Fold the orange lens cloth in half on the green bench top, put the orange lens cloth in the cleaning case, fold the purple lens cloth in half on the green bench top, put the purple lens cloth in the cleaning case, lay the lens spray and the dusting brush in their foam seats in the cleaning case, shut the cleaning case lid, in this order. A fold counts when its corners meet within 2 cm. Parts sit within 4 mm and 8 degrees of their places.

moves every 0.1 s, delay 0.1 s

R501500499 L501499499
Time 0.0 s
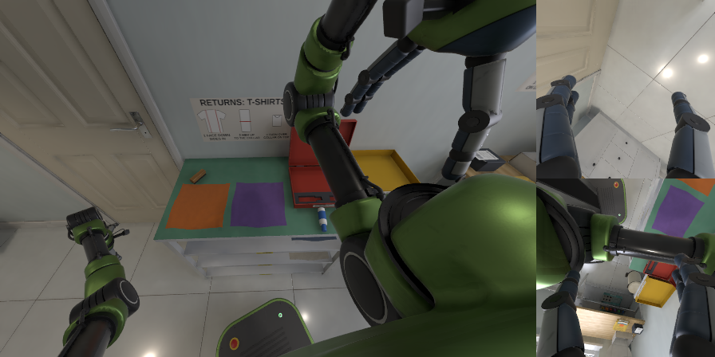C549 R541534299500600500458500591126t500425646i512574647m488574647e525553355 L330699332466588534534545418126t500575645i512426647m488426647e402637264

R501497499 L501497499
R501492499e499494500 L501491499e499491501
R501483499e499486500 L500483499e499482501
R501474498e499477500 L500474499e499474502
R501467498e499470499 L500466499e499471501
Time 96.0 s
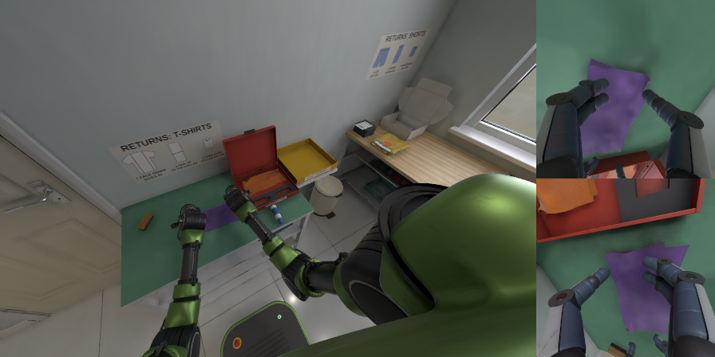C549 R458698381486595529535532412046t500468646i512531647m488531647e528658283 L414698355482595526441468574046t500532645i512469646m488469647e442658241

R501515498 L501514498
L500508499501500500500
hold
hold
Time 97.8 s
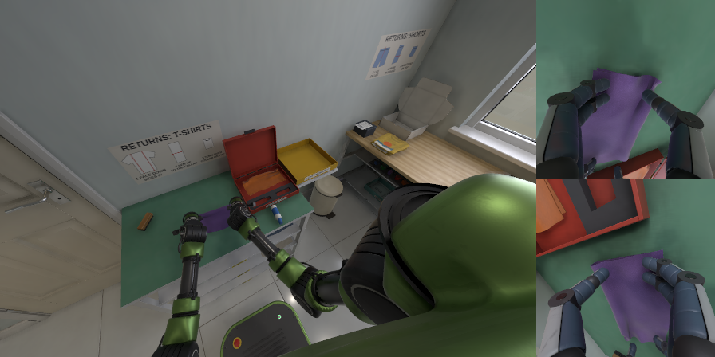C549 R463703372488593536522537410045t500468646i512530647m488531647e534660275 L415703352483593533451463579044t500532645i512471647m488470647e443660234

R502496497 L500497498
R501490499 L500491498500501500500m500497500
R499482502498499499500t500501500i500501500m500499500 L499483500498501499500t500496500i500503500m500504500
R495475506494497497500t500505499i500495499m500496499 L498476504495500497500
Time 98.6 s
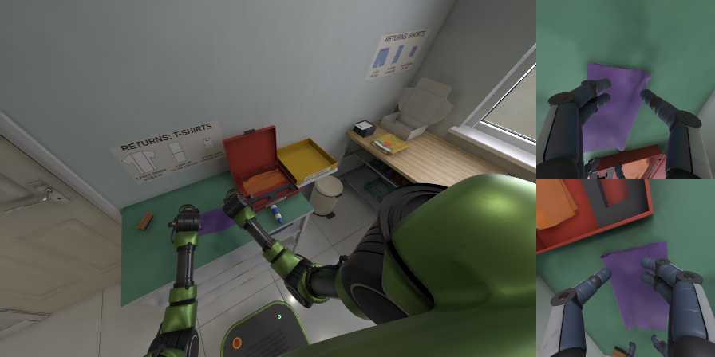C549 R461695374493597523527524407039t500472645i512528647m488527646e529658281 L414695355489597522451476584039t500528645i512473646m488473646e441658241

R486488517482491493500t500502500i500498500m500499500 L494488514483500491500t500493499i500506499m500506499
R489489513486493495500t500499500i500499500 L496489510486500493500t500501501i500500501m500499500
R493492508491495496500t500497501 L498492506491500495500t500502501i500499501m500498501
hold
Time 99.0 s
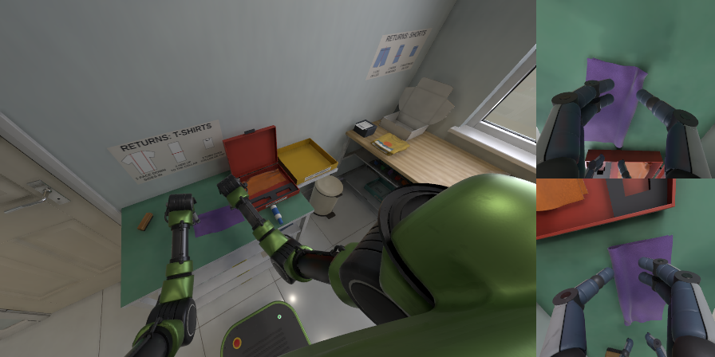C549 R457691379499600503536503407034t500475645i512526646m488525646e519652294 L413692358498600503450497586032t500525645i512476646m488476646e438652256

R499497501498499499500
hold
hold
hold
R499505502 L499504503i500501500m500501500
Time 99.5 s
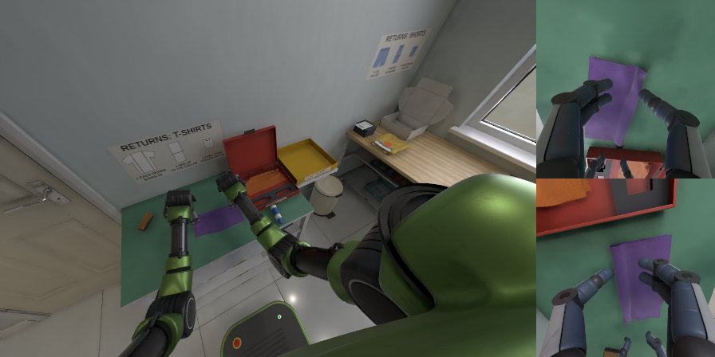C549 R456691380500600500537500407035t500473645i512526646m488526646e517650298 L413691359500600500450500586036t500527645i512474647m488474647e437651259

R497511504t500503500i500498500m500498500 L497510507t500497499i500503499m500504499
R495519507t500502500 L495519512t500498500i500502500m500502500
R494525509t500504499i500497499m500497499 L494525515t500496499i500503499m500503499
R494528509t500500501i500501500m500501500 L494528515t500500501i500500501m500500501
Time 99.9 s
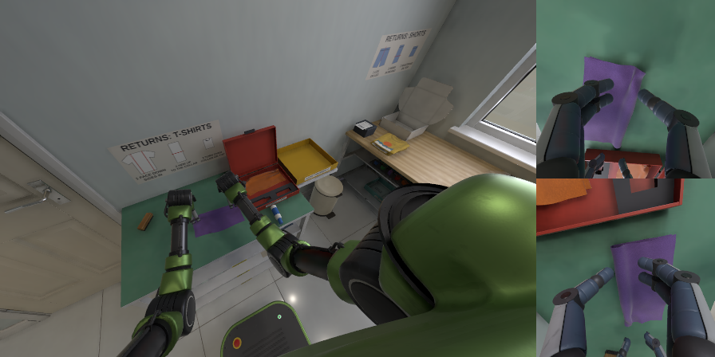C549 R455693381500600500537500407032t500475645i512525646m488525646e516650298 L412693361500600500450500586032t500525645i512476646m488476646e437650261

R495529507t500499500i500500501m500500501 L495528513i500499500m500500501
R497526504i500501501 L497525507i500499500m500499500
R498520501 L499520503
R500512500 L500512500
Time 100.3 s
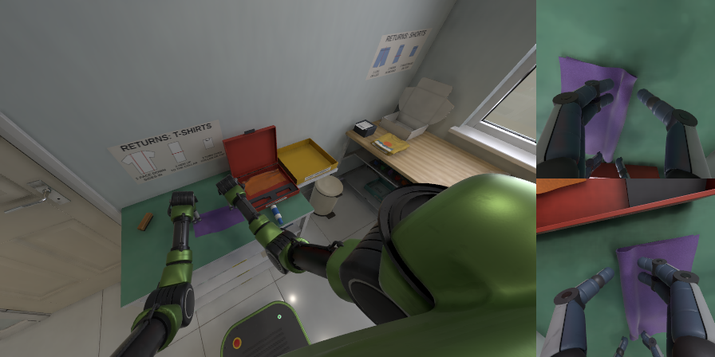C549 R453703384500600500537500407032t500475645i512524647m488524647e515648300 L410703365500600500450500586032t500525646i512476647m488476647e436648264

L501506499
hold
Rm500500499
Ri500499500
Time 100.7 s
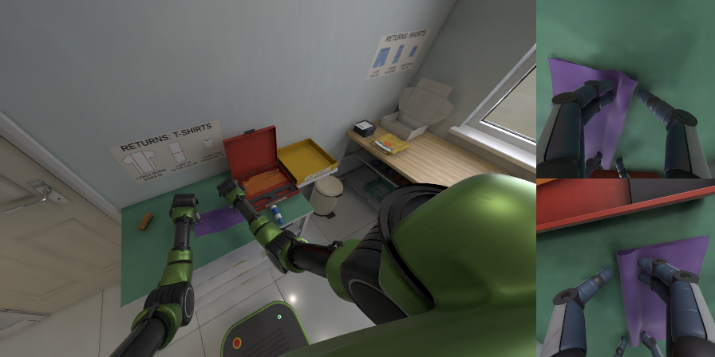C549 R453706384500600500537500407032t500475645i512524647m488524647e515648301 L410706366500600500450500586032t500525646i512476646m488476646e435648265

Li500500501
hold
R501501498 L501501498
R502501496 Li500499501
R503501494 L502501496
R504501493 L502501495
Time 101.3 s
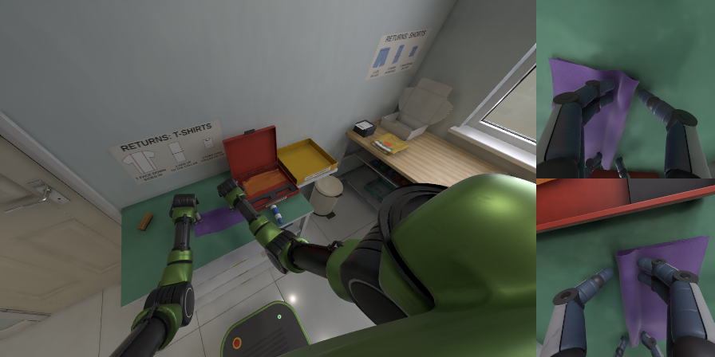C549 R453706384500600500537500407032t500475645i512523646m488524646e515648301 L410706365500600500450500586032t500525646i512477646m488476646e436648265

R504501493 L503501495
R504501493499500500500t500501500i500501500 L503501495499500500500t500498499i500500501m500501500
R503501493497500499500t500504499i500498500m500497500 L503501495497500499500t500494498i500502499m500503499
R503501494496500498500t500504501i500498501m500496501 L502501495496500498500t500495500i500501501m500504501
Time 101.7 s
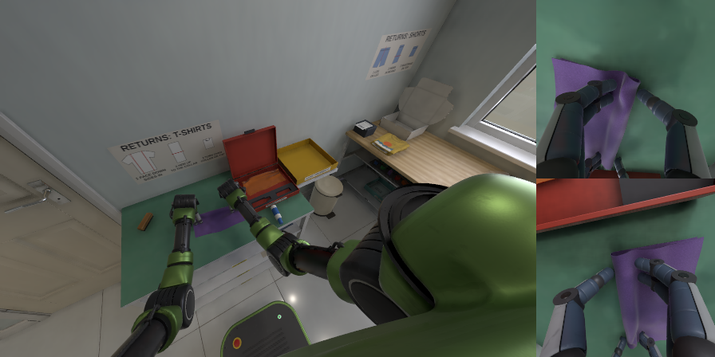C549 R454706382500600500537500407030t500475645i512520646m488524646e516649299 L411706364500600500450500586029t500524645i512480646m488477646e436648264

R503501495496500498500t500504500 L502501495496500498500i500500501m500504501
R503501495497500498500t500504501i500498502m500497501 L502501496497500498500t500497501i500502501m500503501
R503502495t500505500i500498501m500496500 L502501495t500499500i500499501m500500501
R503502494t500505500i500496500m500495500 L502502494t500494498i500503499m500503499
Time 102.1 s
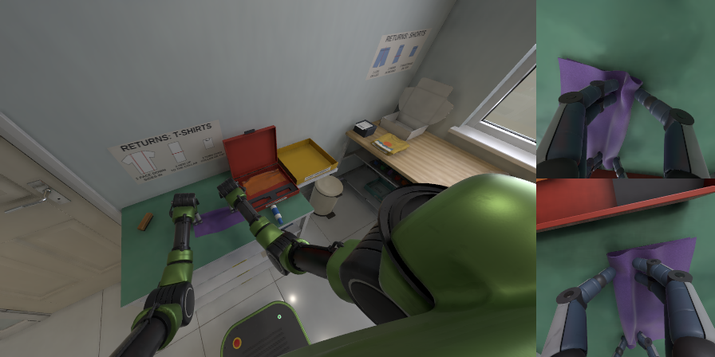C549 R455706381502600496537496407023t500478646i512517647m488519647e515649299 L411706363502600496450504586022t500521646i512483646m488481647e436648265

R503502494t500506500m500495500 L503502493t500490497i500506499m500507498
R504502493t500506500i500495500m500495500 L503502494t500488496i500507498m500508497
R504502493t500506499m500495500 L502501494i500506498m500507498
Rt500507499i500496500m500494500 L502501495t500494498i500505499m500505499
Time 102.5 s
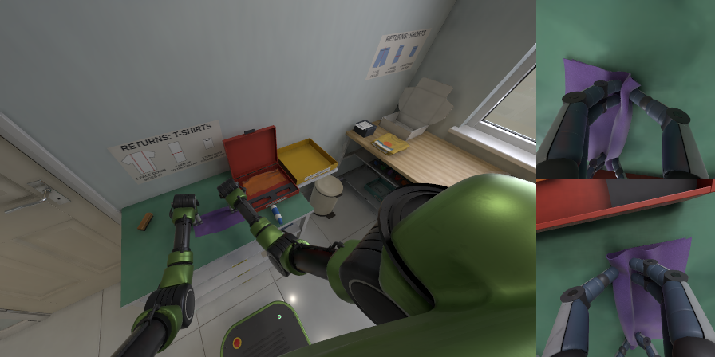C549 R455706380502600496537496407014t500482646i512512646m488514647e516649299 L412706362502600495450505586007t500512643i512488645m488487645e436648264

R503502494t500507499i500495500m500495500 L502500495t500496499
R503502495i500495500m500494500 Li500504500m500503500
Rt500506499i500495500m500494499 Lt500496499
R502502497t500506499i500495500m500494499 Li500503499m500503499
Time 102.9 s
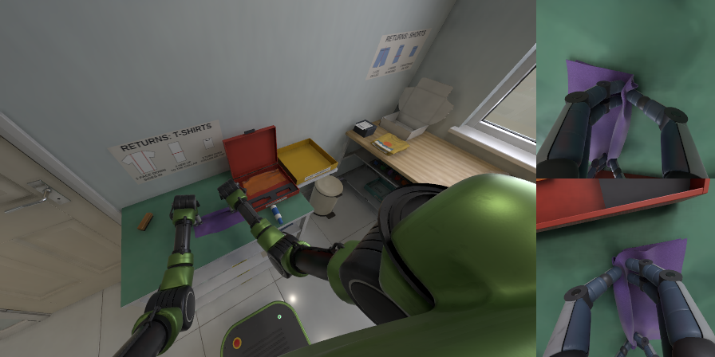C549 R456706379502600496537495407004t500486646i512508647m488508647e517650298 L413706361502600495450505586001t500509642i512491644m488491645e436649263

Rt500504500i500495500m500494500 Lt500496499i500503499
R500499500t500501500i500495500 L499497500t500496499i500504499m500503499
R499493503t500503499i500498499m500498499 L498490503
R495487510t500509497i500495498m500494497 L494484510t500496499
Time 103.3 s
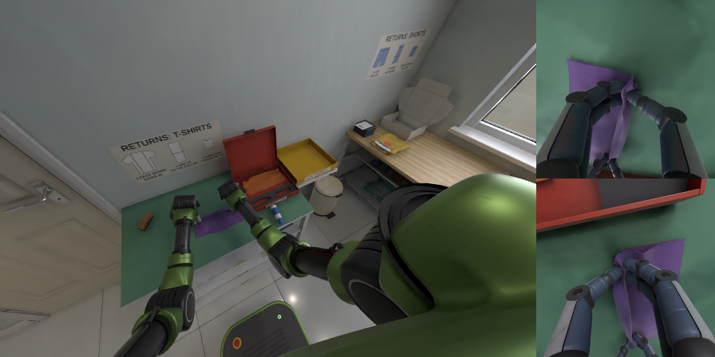C549 R456705378502600496537495407001t500487647i512504647m488505648e516650298 L413706361502600495450505586000t500509642i512491645m488491644e436649263

R491481518t500513495i500493496m500492496 L490480518t500496499m500503499
R488480523t500513494i500491496m500491496 L488481524t500496499i500504499
R488484524 L488484525
R490489520 L490488520t500496498m500504499
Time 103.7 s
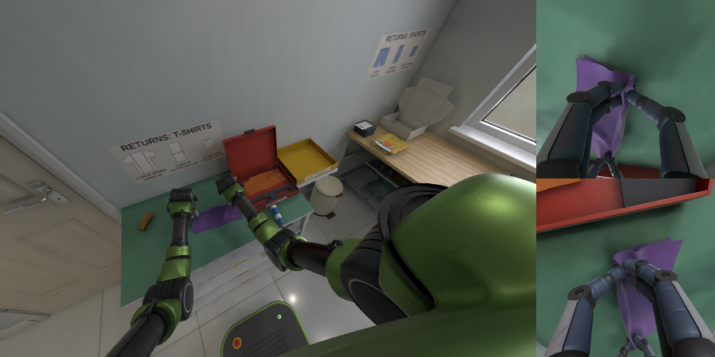C549 R453700384503600495537495407000t500490646i512503646m488503647e514647302 L410701366502600495450505586000t500508643i512492645m488492645e435646267

R494493512 Lt500495498i500505498
R498496505
hold
hold
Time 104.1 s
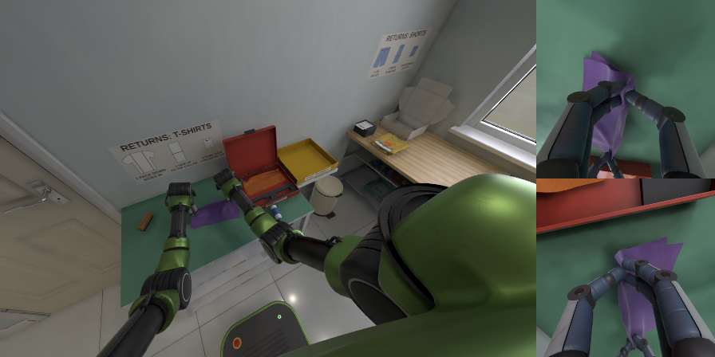C549 R451699388503600495537495407000t500490645i512503646m488503647e511644306 L408698370502600495450506586000t500507643i512492645m488492645e433642272

hold
R499503502497500499500 L500503500498500499500
R498506504494500497500 L499506501495500497500
R497510507491500496500 L499510502491500496500
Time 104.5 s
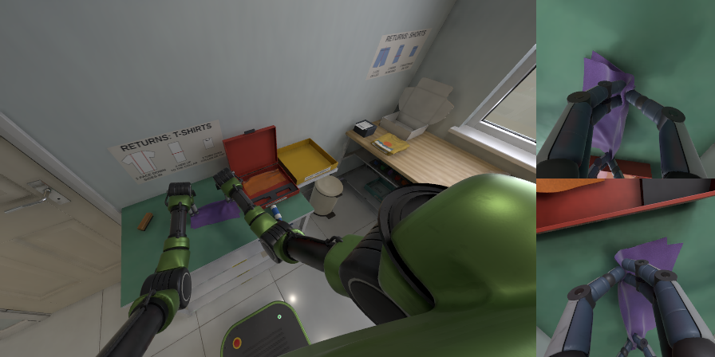C549 R451699388503600494537493407000t500490645i512503646m488503647e510643307 L408699370503600494450506586000t500507643i512492645m488492645e433642273

R496513508489500494500 L498512503489500494500
R496513509489500495500 L499513502488500494500
R497511507490500495500 L499510501490500495500
R499506504 L500506500
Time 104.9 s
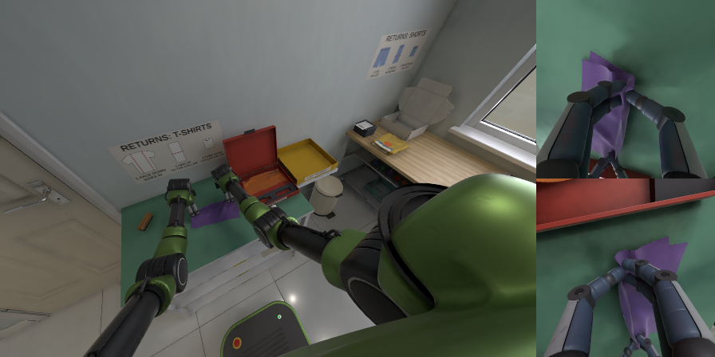C549 R450703391509598482537480409000t500490645i512503646m488503647e505635315 L408703371509598482451520585000t500507643i512492645m488492645e431635280

hold
hold
hold
hold
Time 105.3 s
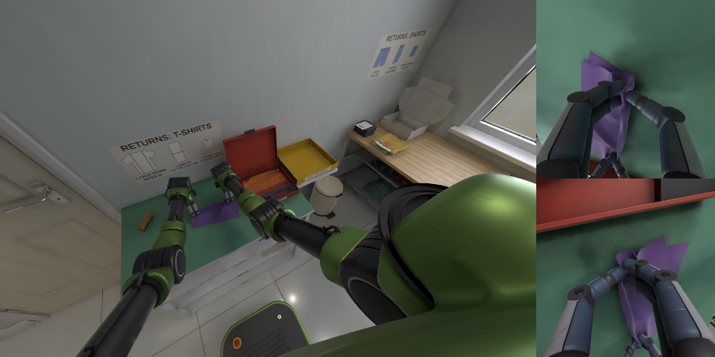C549 R450704391510597478536476410000t500490645i512503646m488503647e502629319 L408704371510597479451524584000t500507643i512492645m488492645e430631284

hold
R500500500t500510496i500493497m500493497 Lt500496499i500504499
R500499500t500506497i500499498m500499498 L500499500t500501501i500499500m500499500
R500498501t500496500i500509500m500508500 L499498501t500507502i500495501m500495501
R500498502t500498500i500507500m500507500 L499498502t500509502i500492501m500492501
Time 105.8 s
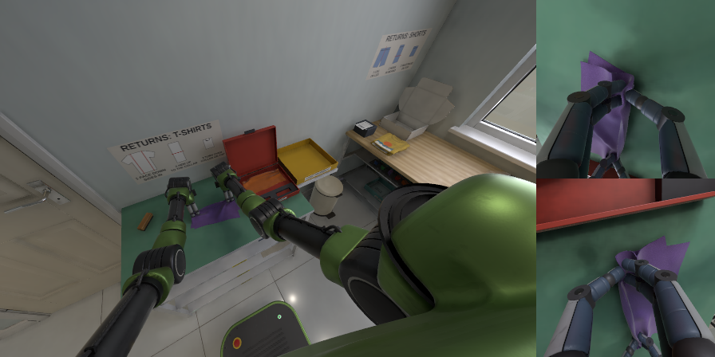C549 R449704392510597478536476410000t500490645i512504646m488504647e502629320 L408704371510597479451524584000t500508643i512492645m488492645e430631285

R499497502t500490500i500514500m500514500 L499497502t500511502i500491501m500491502
R498497502t500496500i500506500m500506500 L499497502t500506501i500494501m500494501
R498497502t500492500i500509500m500509500 L499496503500500500500t500506501i500495501m500495501
R498497502500500500500t500496500i500504500m500504500 L499497502t500504500i500496500m500496500
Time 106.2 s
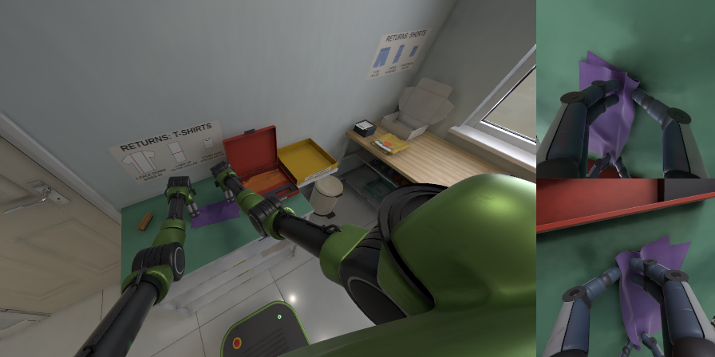C549 R449704393511597478536476410014t500484645i512515646m488515646e501628321 L407704372510597479451524584018t500518645i512483646m488483647e429629286

R499497503t500493500i500507500m500507500 L499497502t500505500i500495500m500495500
R499497502t500496500 L499497502t500503500
R500497502t500496500i500505500m500505500 L499497502t500503500i500496500m500497500
R499496502 L499496502i500498500m500498500
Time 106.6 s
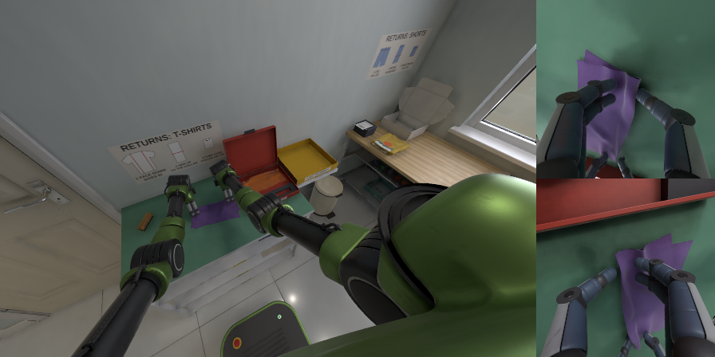C549 R448703394511597478536476410026t500478645i512521646m488521646e500625322 L407703373510597478451524584027t500523646i512479647m488478647e429627287

R500494501502500501500t500498500 L499494501502500501500
R500491500504500502500 L500492500503500502500
R501489498505500503500 L500490498505500502500
R501487497506500503500t500497500i500502500m500502500 L501488498506500503500t500503500i500497500m500497500
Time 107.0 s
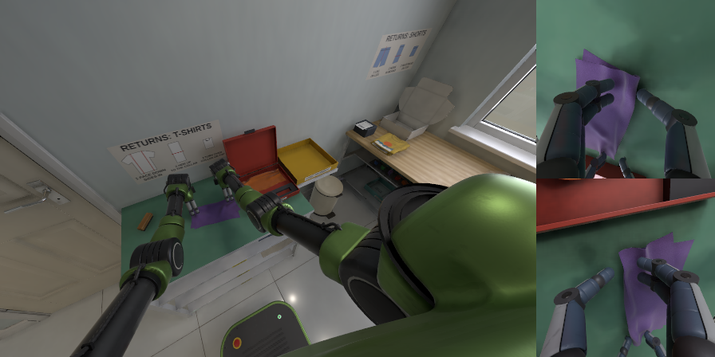C549 R448702395510597480536477410031t500475645i512524646m488524646e500626322 L406702374510597480451522584031t500525646i512477647m488477647e429627287

R502486495507500503500 L502486496507500503500
R504484493508500504500t500498500m500502500 L504484493508500504500t500502500
R506482489510500505500 L506481488510500505500
R508480485510500505500 L508480484510500505500
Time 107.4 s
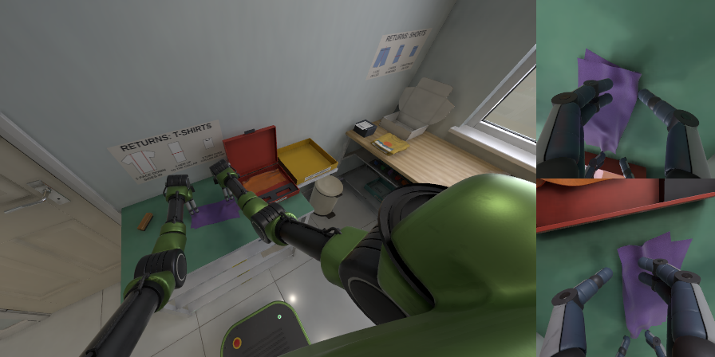C549 R448698394506599487537485408035t500473645i512525646m488525646e504633316 L406698374506599487450515586036t500527646i512474647m488474647e431634281

R509481484510500505500 L508480484510500505500
R508483485508500504500 L507483485508500504500
R505489490 L505489490
hold
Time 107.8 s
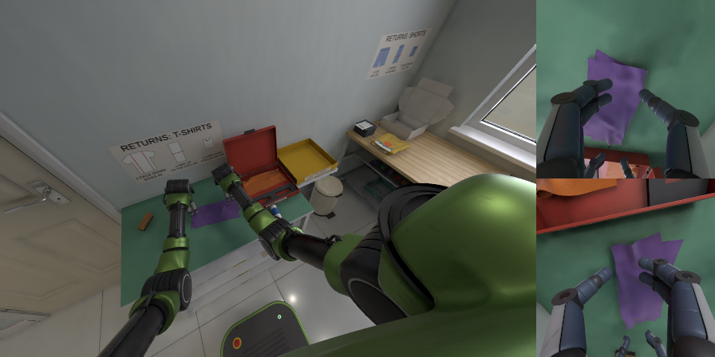C549 R450692390501600498537498407036t500473645i512526646m488526646e510643307 L408692370501600498450502586036t500527646i512474647m488474647e434643271

hold
hold
R501499499 L500499499
hold
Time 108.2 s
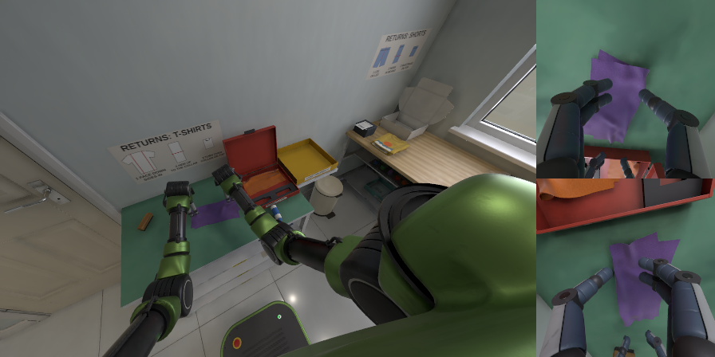C549 R451691389500600500537500407036t500473645i512526646m488526646e511644305 L409691369500600500450500586036t500527646i512474647m488474647e435645269

hold
hold
R501499499
hold
hold
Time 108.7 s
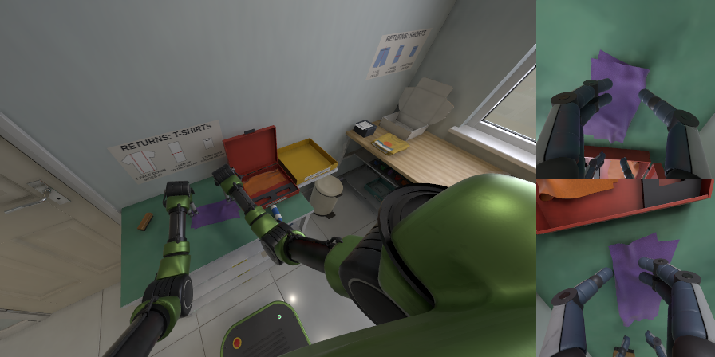C549 R451691389500600500538500407036t500473645i512526646m488526646e511644305 L409691369500600500450500586036t500527646i512474647m488474647e434645269

R502501498503500502500t500495500i500505500m500505500 L501501498503500502500t500504500i500496500m500496500
R503503498506500503500 L502503496506500503500t500505500i500495500m500495500
R505507496511500505500 L503507493511500506500
R507509495515500507500 L504510491515500507500
R509512494518500509500 L505513489518500509500
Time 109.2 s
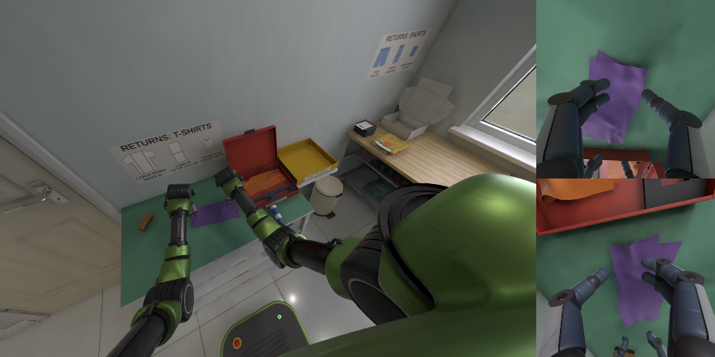C549 R451692389498600505537505407044t500469645i512530646m488530646e513647302 L409692368498600505450495586044t500531646i512470647m488470647e436647265

R510514494520500511500 L505515487520500510500
R509517494519500510500 L504517488519500510500
R508520495516500508500 L504520490516500508500
R505521497511500505500 L503521494511501506500
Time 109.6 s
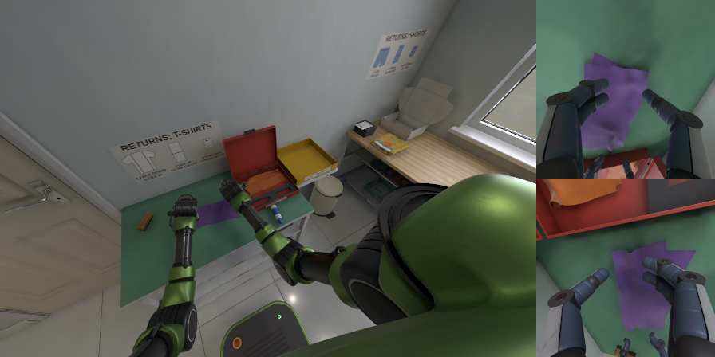C549 R454696388488596525536527411046t500468645i512530646m488531646e522654292 L410696365488596525451473583046t500532646i512469647m488469647e439654252

R503520498 L502520496
R501514499 L501514498
hold
hold
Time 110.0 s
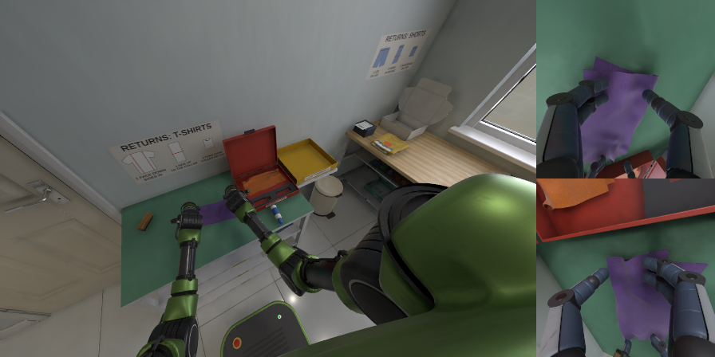C549 R455703388484593534534537414046t500468645i512530646m488531646e525656287 L410703364483593534453462580046t500532646i512469647m488469647e440657246

hold
Ri500501501
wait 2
R500501499 Li500498500
R501502499 L500502499
R503502494i500502500 L502502494m500499500
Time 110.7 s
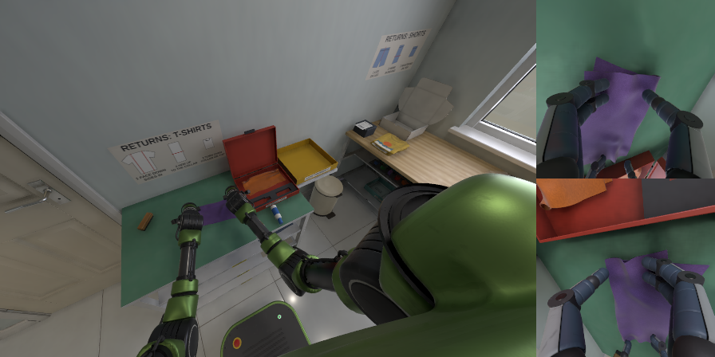C549 R455703388484593534534537414045t500468645i512530647m488530646e525656287 L410703364483593534454462580045t500532646i512470646m488469647e440657246

R506501488 L505501489i500498501
R509501481 L508501481i500497501
R512500475i500504501m500502501 L511501476
R513500472i500505501 L512501472i500495501
